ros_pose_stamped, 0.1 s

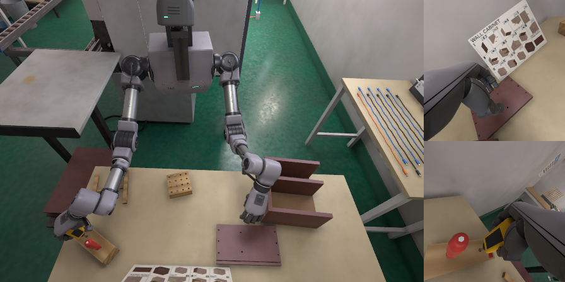R 670 -478 945, 2 -5 -100, 27 -96 5, 29, tips -11 25 119, 22 63 124, 5 75 126, -14 80 122, -32 67 109. L 675 203 977, -6 -14 -99, -92 39 0, 36, tips 15 -21 124, 23 -72 125, 5 -72 125, -13 -73 121, -34 -74 109. Base. Camera 960 -3 1855, -60 11 -79, 14 99 3
right_pose: {position: {x: 0.6699, y: -0.4784, z: 0.9453}, orientation: {x: 0.990, y: 0.137, z: 0.008, w: 0.025}}
right_gripper: {position: 0.0290}
right_thumb: {thumb_x: -0.0106, thumb_y: 0.0252, thumb_z: 0.1188}
right_index: {index_x: 0.0220, index_y: 0.0633, index_z: 0.1235}
right_middle: {middle_x: 0.0050, middle_y: 0.0751, middle_z: 0.1256}
right_ring: {ring_x: -0.0137, ring_y: 0.0798, ring_z: 0.1215}
right_little: {little_x: -0.0323, little_y: 0.0671, little_z: 0.1090}
left_pose: {position: {x: 0.6748, y: 0.2030, z: 0.9773}, orientation: {x: 0.550, y: -0.832, z: 0.043, w: 0.064}}
left_gripper: {position: 0.0361}
left_thumb: {thumb_x: 0.0146, thumb_y: -0.0211, thumb_z: 0.1242}
left_index: {index_x: 0.0228, index_y: -0.0722, index_z: 0.1251}
left_middle: {middle_x: 0.0050, middle_y: -0.0722, middle_z: 0.1250}
left_ring: {ring_x: -0.0131, ring_y: -0.0726, ring_z: 0.1215}
left_little: {little_x: -0.0336, little_y: -0.0735, little_z: 0.1094}
base: {forward: 0.0000, left: 0.0000, turn_left: 0.000}

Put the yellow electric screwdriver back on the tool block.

right_pose: {position: {x: 0.6707, y: -0.4779, z: 0.9353}, orientation: {x: 0.990, y: 0.137, z: 0.009, w: 0.025}}
right_gripper: {position: 0.0145}
right_thumb: {thumb_x: 0.0125, thumb_y: 0.0745, thumb_z: 0.0967}
right_index: {index_x: 0.0200, index_y: 0.0377, index_z: 0.1106}
right_middle: {middle_x: 0.0050, middle_y: 0.0515, middle_z: 0.1167}
right_ring: {ring_x: -0.0117, ring_y: 0.0711, ring_z: 0.1203}
right_little: {little_x: -0.0325, little_y: 0.0669, little_z: 0.1090}
left_pose: {position: {x: 0.6752, y: 0.2029, z: 0.9775}, orientation: {x: 0.549, y: -0.832, z: 0.043, w: 0.064}}
left_gripper: {position: 0.0366}
left_thumb: {thumb_x: 0.0152, thumb_y: -0.0214, thumb_z: 0.1239}
left_index: {index_x: 0.0229, index_y: -0.0727, index_z: 0.1251}
left_middle: {middle_x: 0.0050, middle_y: -0.0721, middle_z: 0.1249}
left_ring: {ring_x: -0.0128, ring_y: -0.0731, ring_z: 0.1215}
left_little: {little_x: -0.0341, little_y: -0.0742, little_z: 0.1089}
base: {forward: -0.0002, left: 0.0001, turn_left: 0.000}
